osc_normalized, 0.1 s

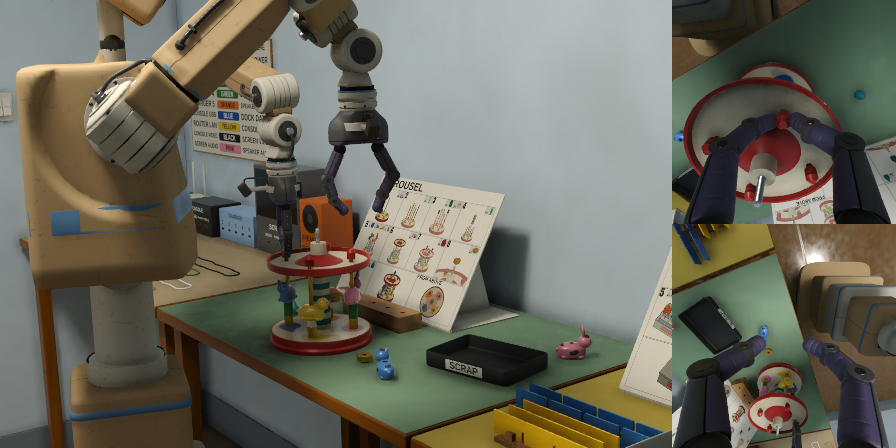R 370 -109 1111, 0 0 -100, -100 4 0, 37, tips 0 -27 145, 0 27 146. L 332 295 964, 0 0 -100, 7 100 0, 9, tips 0 13 145, 0 -13 146. Base. Camera -39 -1503 1356, 25 95 -18, 96 -26 -3

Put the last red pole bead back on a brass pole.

[-0.002, -0.002, 0.000, 0.000, 0.000, 0.000, 0.40, 0.000, 0.000, 0.000, 0.000, 0.000, 0.000, -0.003, 0.000, -0.008, 0.000, 0.000, 0.000, 1.00, 0.000, 0.000, 0.000, 0.000, 0.000, 0.000, 0.000, 0.000, 0.000]
